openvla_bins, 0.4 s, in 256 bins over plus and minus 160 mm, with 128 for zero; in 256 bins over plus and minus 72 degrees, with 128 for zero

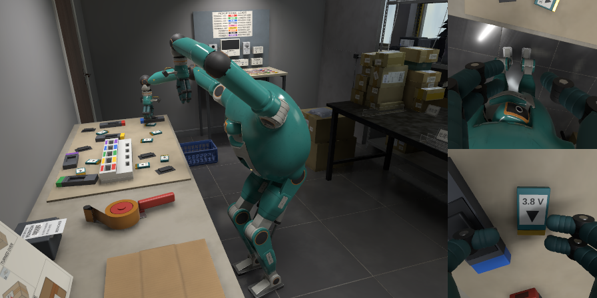R -469 -197 2039, 3 92 39, -9 39 -92, 43, tips 0 -31 130, 12 30 131, -12 29 131. L -178 -222 1411, 3 92 38, -43 -33 84, 38, tips 0 28 145, 12 -27 146, -12 -27 146. Base. Camera 637, -3 -92 -38

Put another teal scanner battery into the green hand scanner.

129 132 122 129 132 130 89 128 128 128 128 128 128 128 128 128 128 128 128 128 128 128 77 128 128 128 128 128 128 128 128 128 128 128 128
